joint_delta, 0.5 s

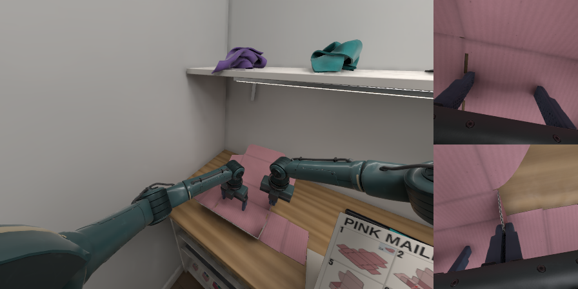R joints 94 7 -125 66 99 -57 72, 568 -65 76, 16 -4 -99, -25 -97 0, 3. L joints 54 12 -60 60 48 -84 21, 561 98 15, 8 -3 -100, -31 -95 0, 95. Torso joints 501. Base. Head 19 31. Camera 112 28 593, 81 28 -51, 32 -95 0

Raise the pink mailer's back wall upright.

R464503501557423519582501 L490493497472502517494501 T499 B500500500
